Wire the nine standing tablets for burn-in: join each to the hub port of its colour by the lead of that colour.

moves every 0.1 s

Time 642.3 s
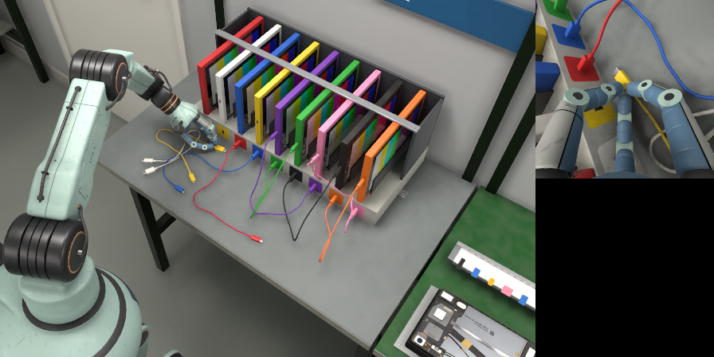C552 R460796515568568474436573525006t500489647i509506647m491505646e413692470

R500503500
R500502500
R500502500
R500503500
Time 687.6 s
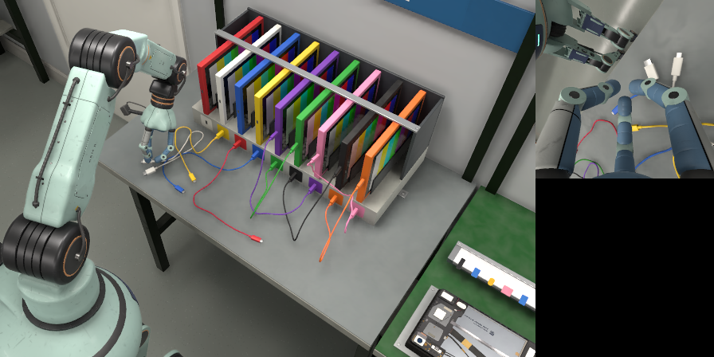C552 R422782490473585454546553571013t500485647i513507647m487507647e423669457

R500505506502518500500
R501506506501519500500
R501506506501519501500
R502506507500519501500
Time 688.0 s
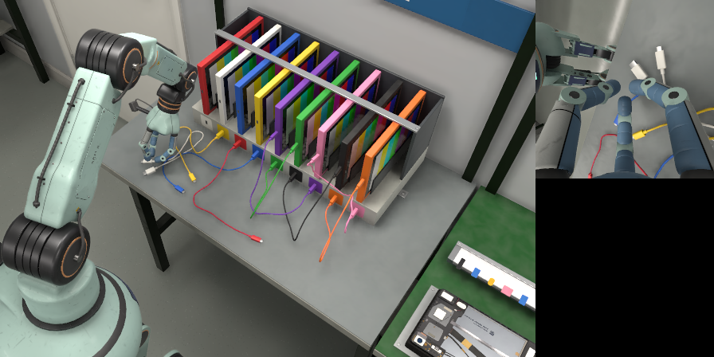C552 R421784492462585465564552556013t500485647i513507647m487507647e427669456

R502507508500517502500
R502506507500514502500
R502506504499510501500
R500513502500505501500
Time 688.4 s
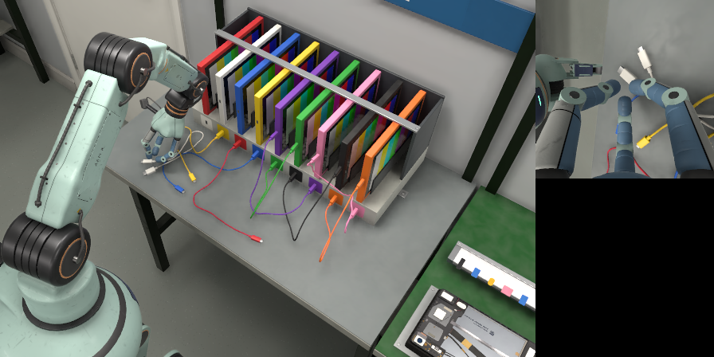C552 R422787495453584473574554541013t500485647i513507647m487507647e431672456

R500520501
R500518500500500500500
R500513499
R500507500
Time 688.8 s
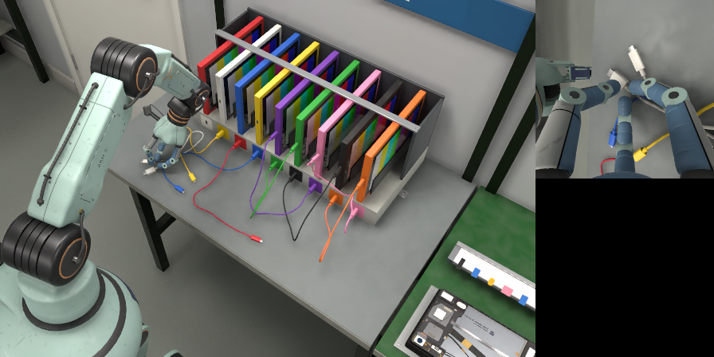C552 R422794496453584474574554540013t500485647i513507647m487507647e432676458

hold
hold
hold
R500502498500499500500t500503499i497499499m503498499
R501505497t500506497i493496496m507496496
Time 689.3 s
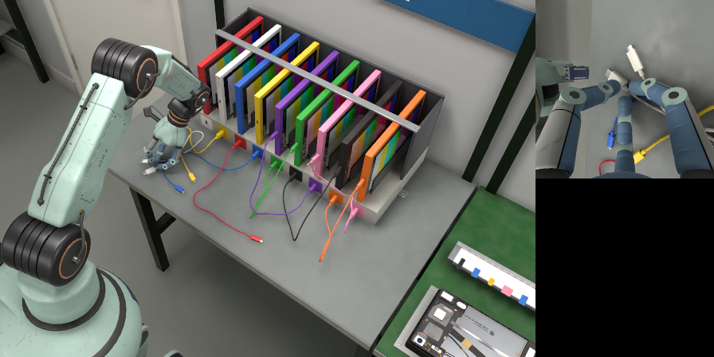C552 R422795495453584474574554541012t500486647i512507647m488507647e432677458

R500506497500499500500t500502499i498499499m503498499
R499504498t500504498i496497498m505497497
R497503498499499501500t500505498i494496497m507496497
R495502496499499502500t500506497i492496496m508496496
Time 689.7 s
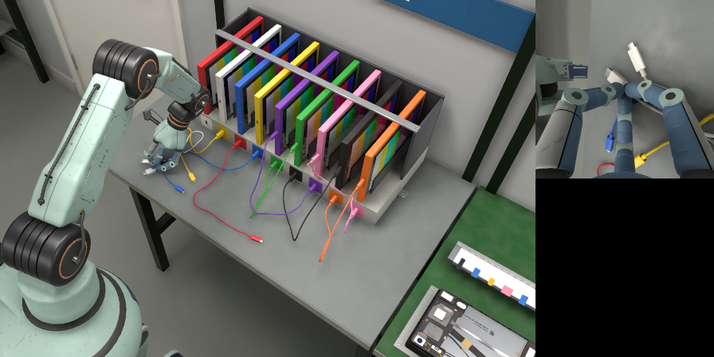C552 R421797494453584473573555541001t500491645i507504644m494504644e432678459

R495501495498498504500t500498502i502502503m497502503
R495500495497498505500t500499501i501501501m499500501
R494501494497498505500t500497502i504502502m496502502
R494501494497497505500t500499501i502501501m498501501
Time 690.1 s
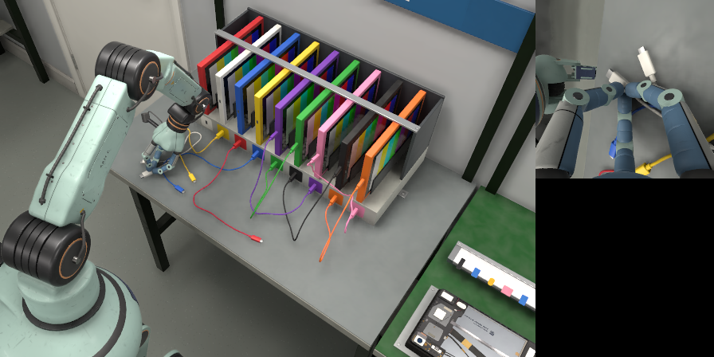C552 R419797492448579468568561541003t500490646i508505645m492504646e432680460

R494500494497497505500
R494500494496497505500i501500501
R494501494496497506500
R495501494497497505500
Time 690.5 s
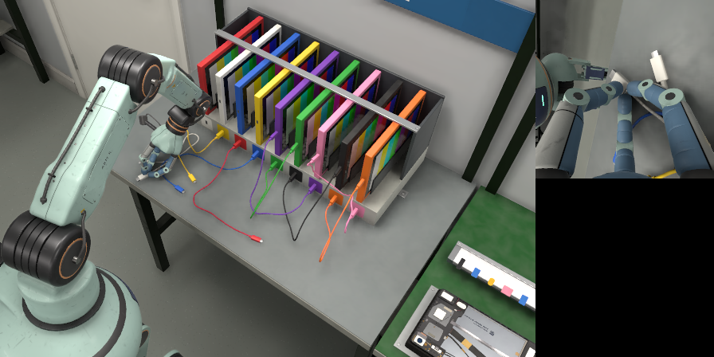C552 R416797489444573462561568541006t500489647i510506647m491505646e433684461

R497501496498498503500i499500500
hold
hold
hold
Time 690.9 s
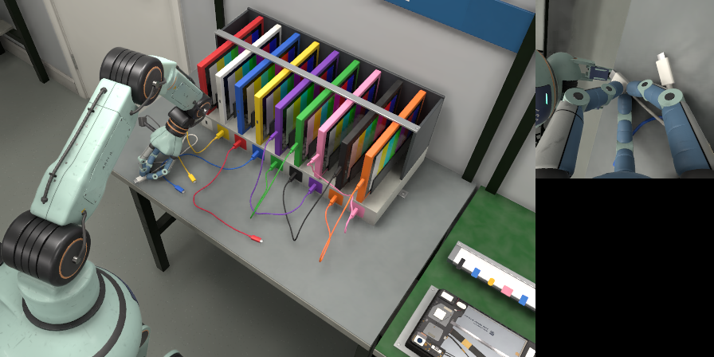C552 R415797488443571459558570541006t500489647i510506647m491505646e433685462

R500498501500498500500t500496500i503502500m496502500
R500497502500496500500i504502500
R499498501t500497500
R499500500500499500500i501501500m499501500
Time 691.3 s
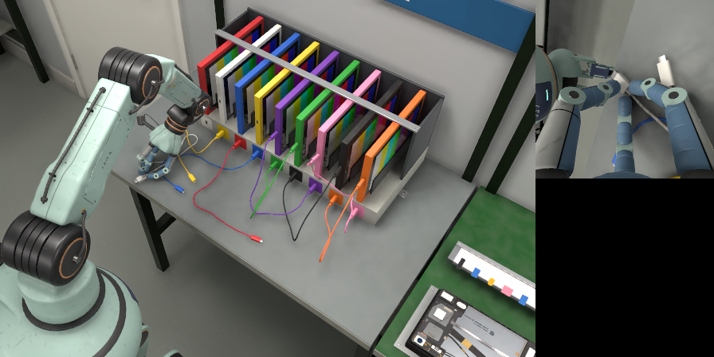C552 R415797488444571457557570543013t500485647i513507647m487507646e432685462

hold
R500500500
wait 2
R499501499
R498502498500499500500
R497503497500498500500
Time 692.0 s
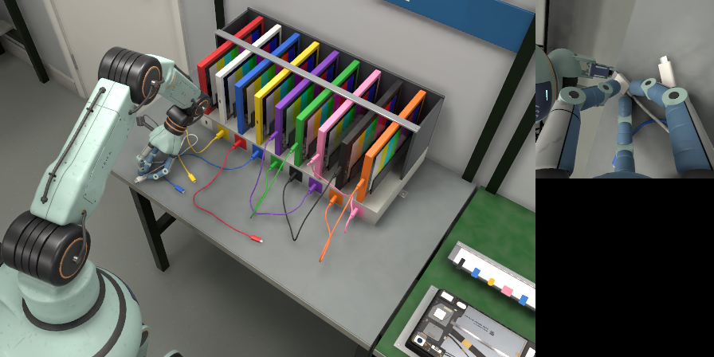C552 R415797488444571457556570543013t500485647i513508647m487507646e432685462

R498503497
R499503498
R499504499
R499499500m499501501
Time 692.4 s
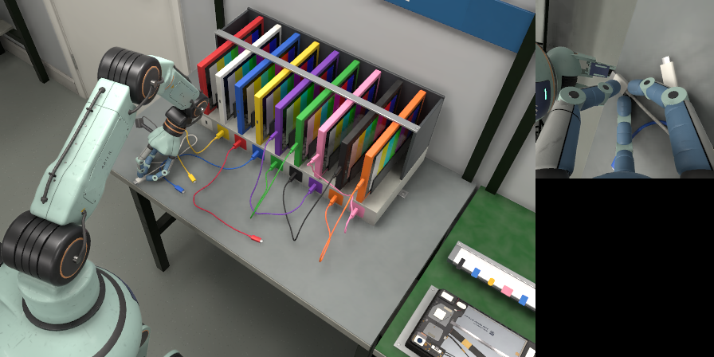C552 R415798487445571456556570544011t500485647i512505646m488505646e432686463

hold
Ri501502501m499502501
Ri501500500m500501500
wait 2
R500502499t500505500i496498500m504498500
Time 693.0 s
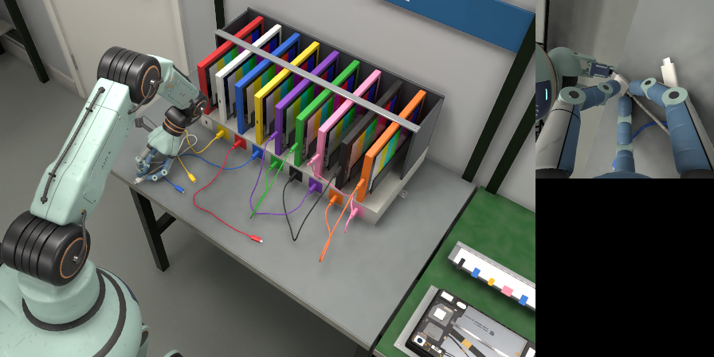C552 R414797487445571456556570544013t500485647i513507646m487507646e432685463

R500503499500500501500
Rt500505500i498500500
R500502500t500505500i501502500m498502500
R500502500t500505500
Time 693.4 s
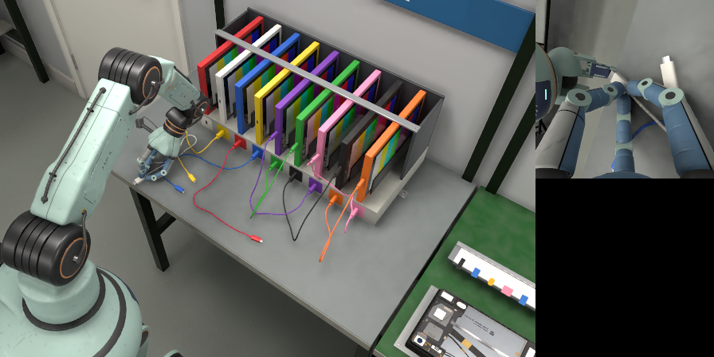C552 R414798487444570456555571544005t500491647i511504646m490504646e432686463

R500502500t500505500
Rt500505496i493498497m507497497
Rt500505496m508497497
Ri492497497
hold
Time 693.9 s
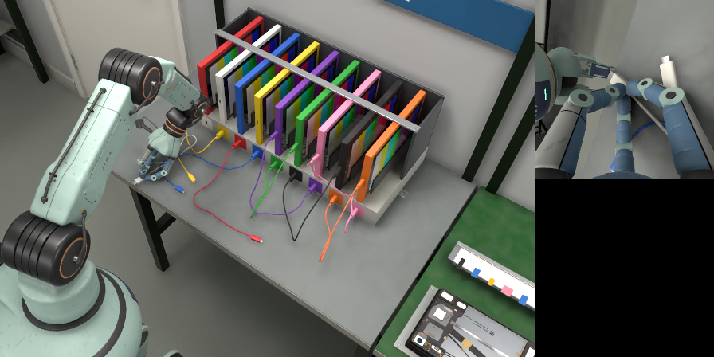C552 R414798487444570456555571544002t500493646i510504646m491504645e432686463

hold
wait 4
R500499499
R500496499
R500491500
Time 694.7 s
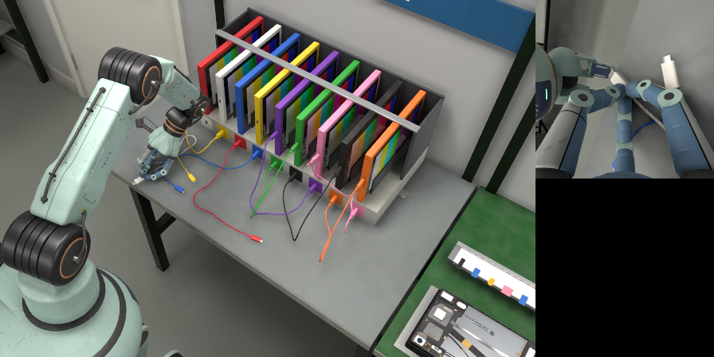C552 R414797487444571456555571544000t500494646i508504645m493504645e432686463

R500487500m505497498
R500484500m505497498
R500482500t500503501i502502501m497502501
R500489500m497502501
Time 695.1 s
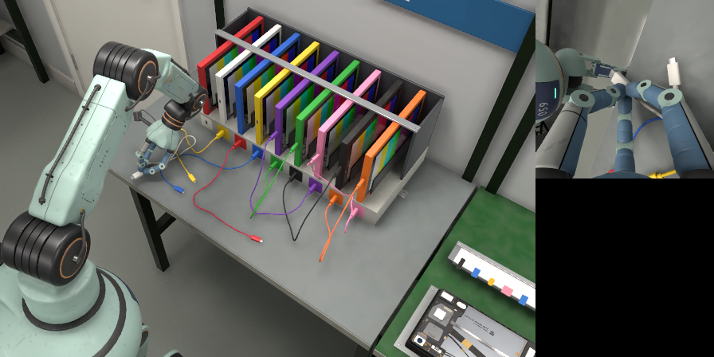C552 R414790487444571457556571544001t500495647i509505646m491505646e431681461

Rt500504500
R500500500t500501499i499500500m501499500
Rt500504497i494496497m506496497
R500499501t500507496i490494495m510493495
R500498501t500505497i494496497m506496497
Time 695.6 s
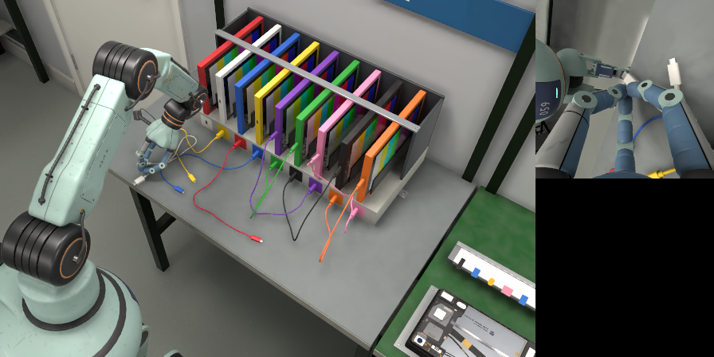C552 R414790487444571456555571544000t500496646i508505646m492506646e431680460

R500499501t500503499i498498499m502498499
Ri498498499
hold
hold
R500503500500498500500
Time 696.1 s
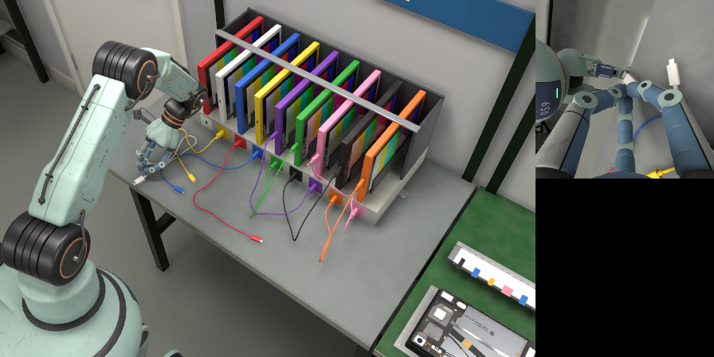C552 R414790487444571456555571544000t500496647i508506646m492506646e431680460

R500506500500497500500t500499499i499499499m500499499
R500508500500496500500t500493500i503501500m497501500
R501508500500496500500t500490500i504502501m496501501
R501508500500497500500m496502501
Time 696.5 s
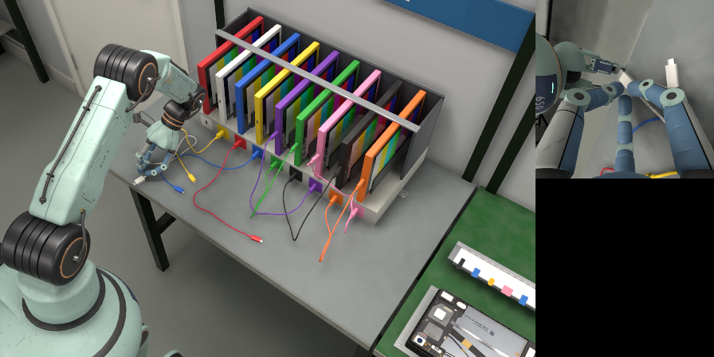C552 R415793487447570453552571547009t500488647i511507646m489506646e430683462

R500507501500497500500
hold
Ri501500500
hold
hold
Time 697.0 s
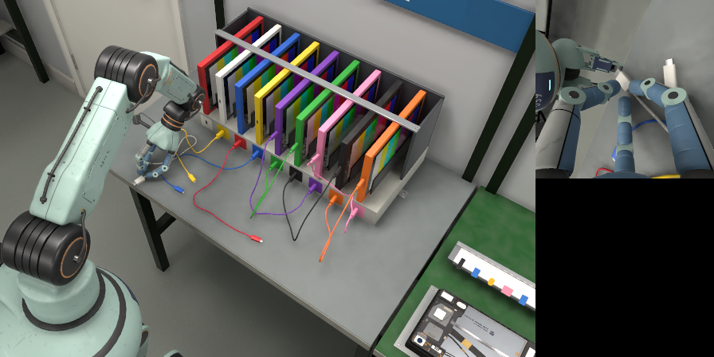C552 R415794487448570452551571548013t500485647i513507647m487508647e430685463

R500501499500502500500
R499502498500505500500
R499502497500505500500
R499503498
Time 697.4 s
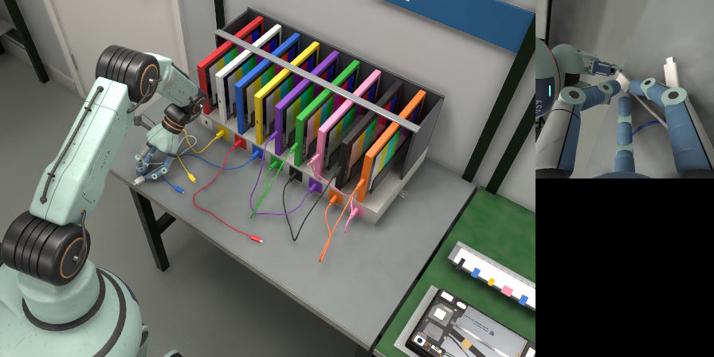C552 R414795486445570455554571545013t500485647i513507647m487508647e431684462

R499504499
R499504499
R500504500
R500503500
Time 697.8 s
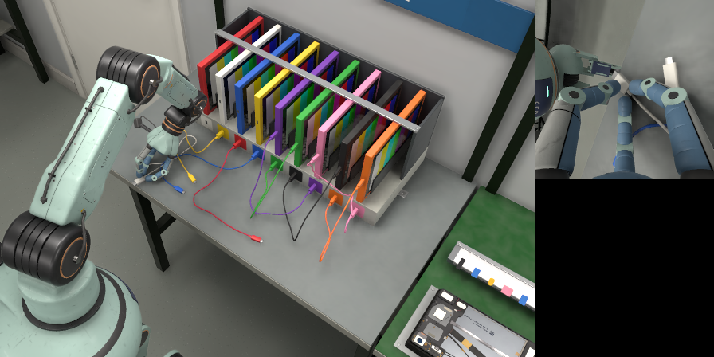C552 R414797486445570455554571545013t500485647i513507647m487508647e431685463

R500503500
R500503500
R500503500
R500503500i500501500
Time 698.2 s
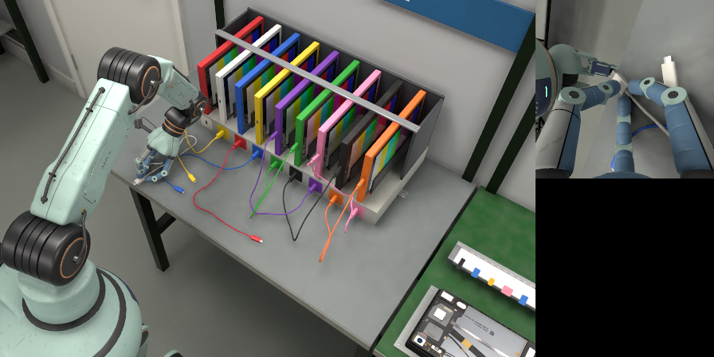C552 R414798486445570455554571545012t500485647i513506646m487506646e431686463

R500500500
hold
Ri500503501m500503501
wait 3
R499501500500500499500t500505500i496499501m504500501
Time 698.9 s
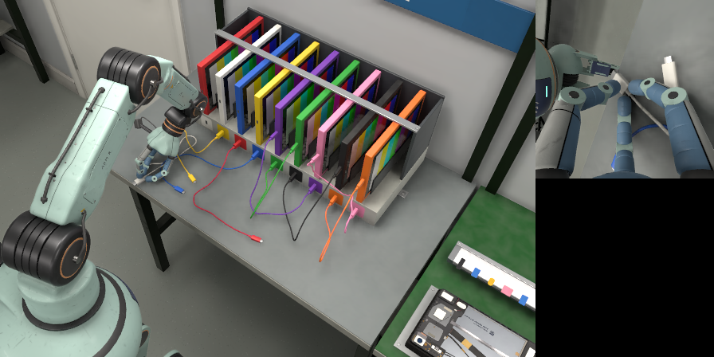C552 R414798486445570455554571545012t500485647i513507647m488506646e431686463

R499502500i495498500m504499500
R500502500t500505500i495498500m505498500
R500502500t500505500i494498500m505498500
R500502500t500505500i495498500m505498500
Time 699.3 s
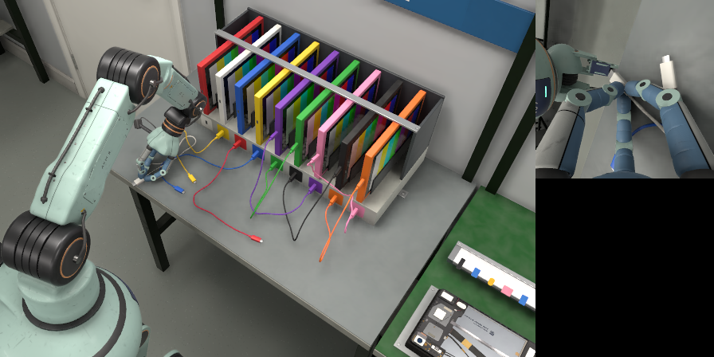C552 R414798486446571455555571545003t500491647i509504647m491504647e431686463

Rt500501500i494498500m501501500
Rt500508496i490496495m510496495
Rt500509496i489496494m511496495
Rt500509496m511496495
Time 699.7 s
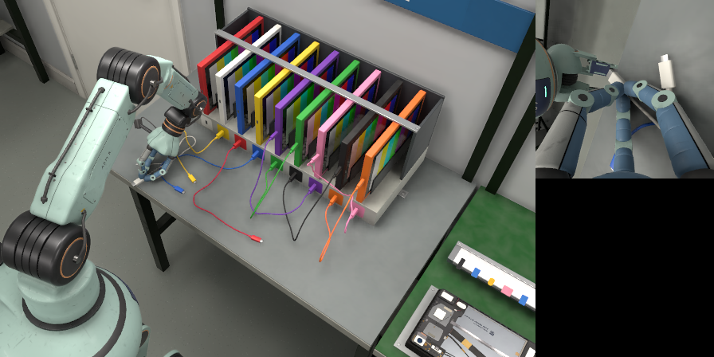C552 R414798487446571455555571545000t500492647i507502648m491503647e431686463

hold
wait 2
Ri490496494
R499499500
R499497500
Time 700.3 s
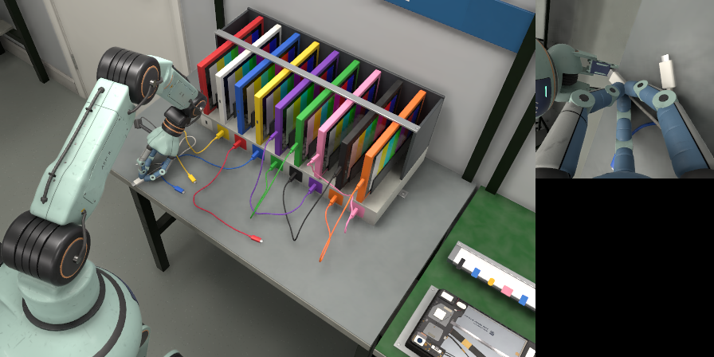C552 R414798486446571455555571545000t500493647i508503648m492504648e431686463

R500492500
R500487500
R500483499
R500482499
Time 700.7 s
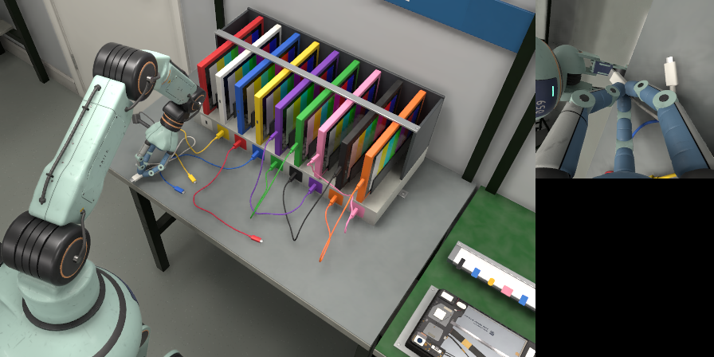C552 R414792486446571455555570545000t500493647i508503648m492504648e430682461

R500488500
hold
hold
R500500500
hold
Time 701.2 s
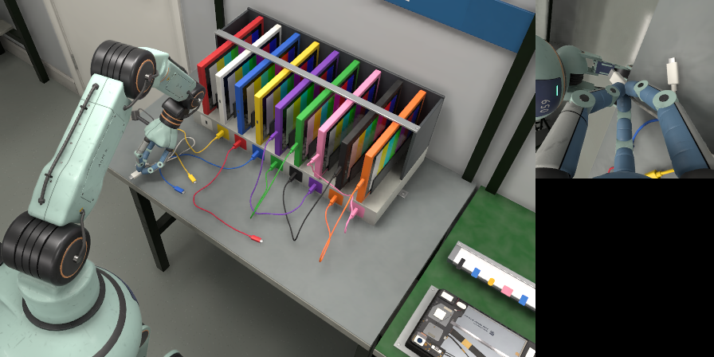C552 R414790486446571455555571545000t500493647i508503648m492504648e430680461

R497499497500498500500
R494499493500494501500
R490497489500490502500
R487496486499487502500
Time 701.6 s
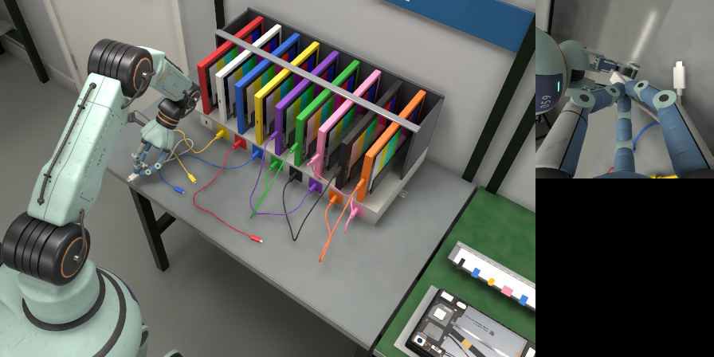C552 R412789484449570451550571549000t500493647i508503648m492504648e428679461

R489495489499484502500
R493494493499483502500
R497493497499483501500
R501493499499484501500
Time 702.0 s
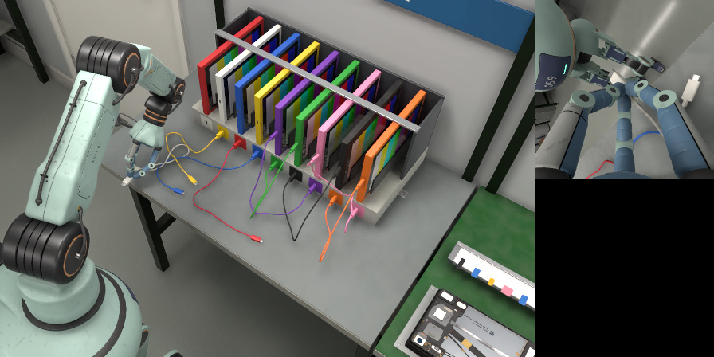C552 R409786480461568438534573559000t500493647i508503648m492504648e422678462

R504493499498484502500
R506492498498483502500
R507492498498483501500
R507492498498483501500
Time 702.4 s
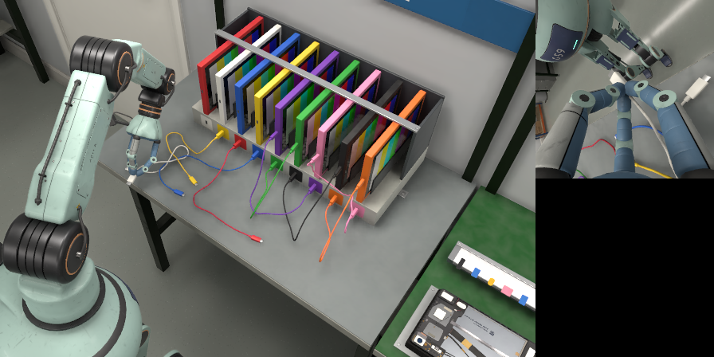C552 R412783479476566429517575564000t500493647i508503648m492504648e418679464

R507492499499483501500
R507493500499483501500
R506494500499484501500
R506495501498483501500
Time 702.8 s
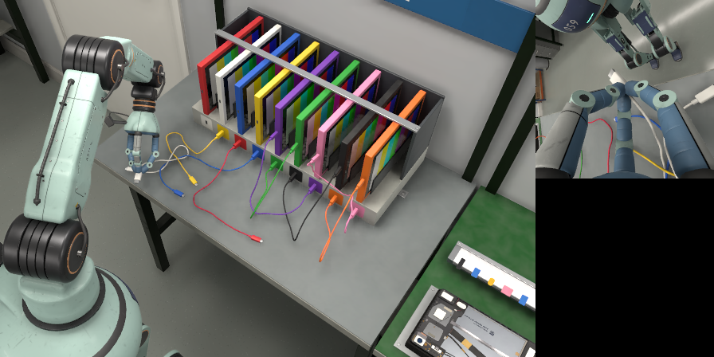C552 R415780478493565424500576565000t500493647i508503648m492504648e414678464

R506495502498483501500
R507496503499483501500
R508495504499483502500
R508496505499484502500
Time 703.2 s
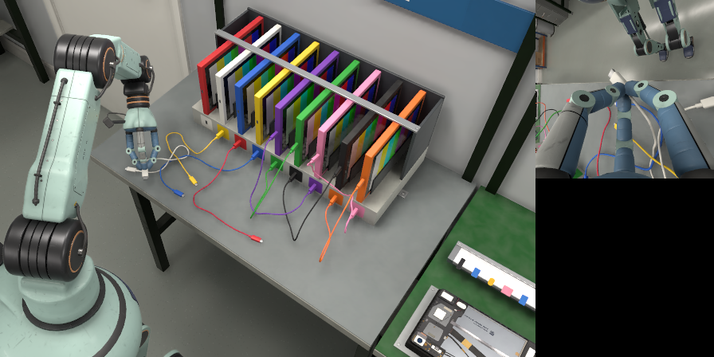C552 R419778480511563423481577561000t500493647i508503648m492504648e410678465

R508496506499484501500
R509496506498483501500
R509497506498483501500
R508497507498483502500
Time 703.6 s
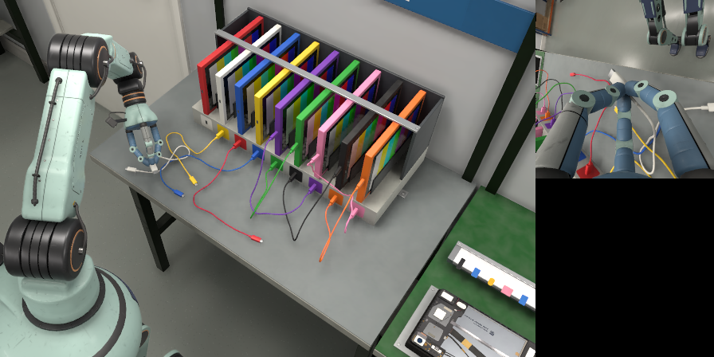C552 R424776482528562427465578552000t500493647i508503648m492504648e407678465

R507497507498484502500
R507498507498484501500
R506498507498484501500
R505498507497484502500
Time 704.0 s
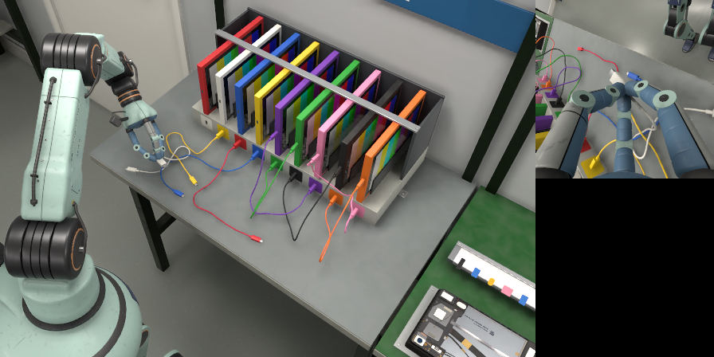C552 R427775486544560433452578540000t500493647i508503648m492504648e403677465

R505499508497484503500
R504499508497484503500
R504499508496485502500
R505500508495485502500
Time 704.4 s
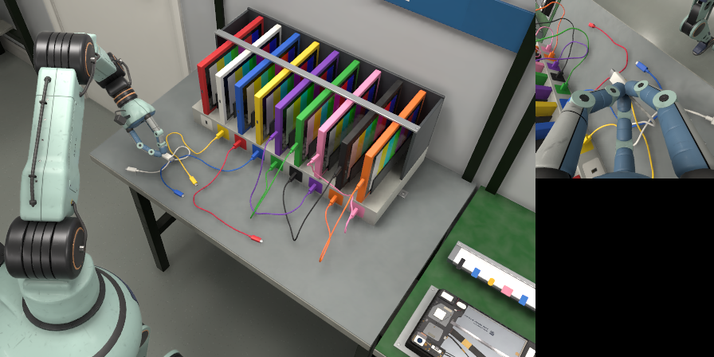C552 R429774489556559442441578523000t500493647i508503648m492504648e401676465

R505500509494485503500
R504499509493484503500
R504499509493485503500
R504500509492485502500
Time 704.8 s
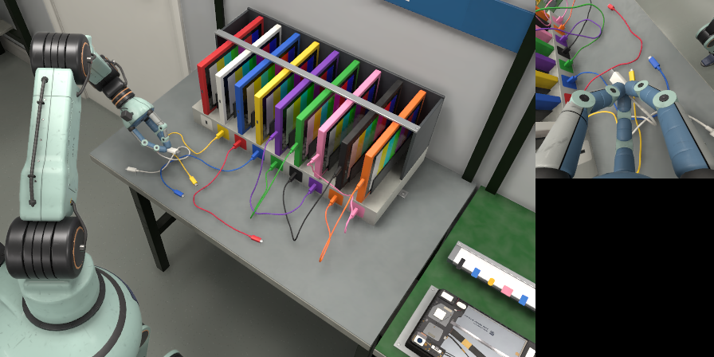C552 R432774494565557450435576501000t500493647i508503648m492504648e399676465

R505500509492485502500
R504500508492486502500
R504500508492486501500
R504500508491486500500
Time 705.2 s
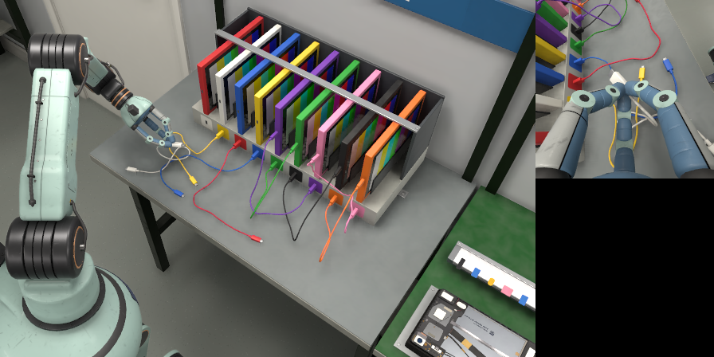C552 R434774498574553458435573477000t500493647i508503648m492504648e397677465

R503500508491486500500
R503501508491486500500
R504501508491487500500
R504501508490487499500
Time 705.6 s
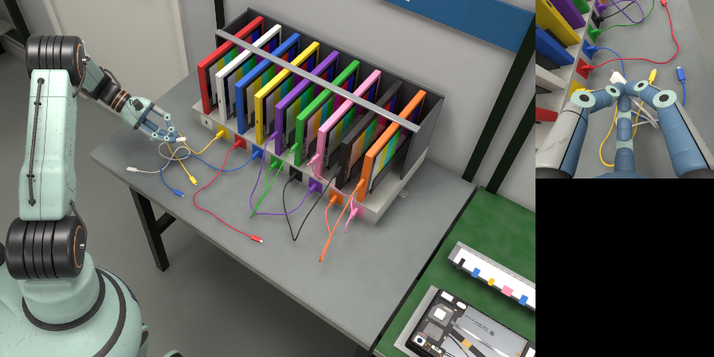C552 R436774501582548467442567454000t500493647i508503648m492504648e395679466

R503501508490488499500
R502502508490488499500
R501502508490488499500
R501503508489488499500
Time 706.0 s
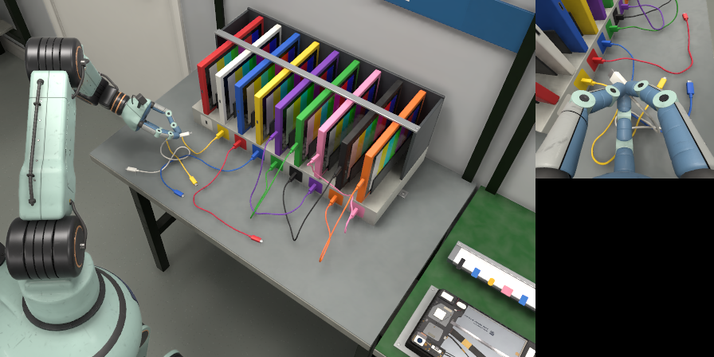C552 R437775505587542476453560435000t500493647i508503648m492504648e394681467

R501504508488488498500
R501504508489488498500
R501505508488488498500
R501505508487489497500
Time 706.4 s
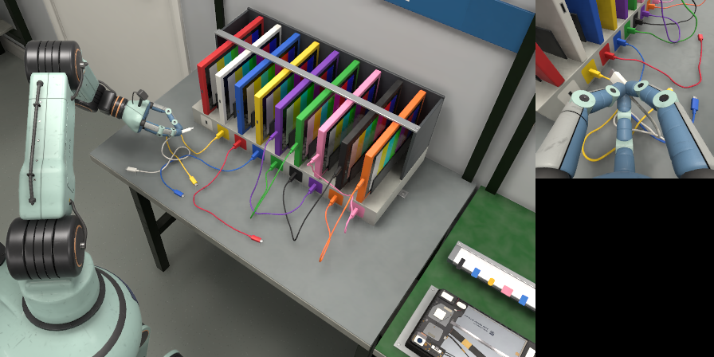C552 R438776509592536485468547418000t500493647i508503648m492504648e392684468

R501506508488489497500
R501506508488488497500
R501506507487488496500
R501507507487489496500
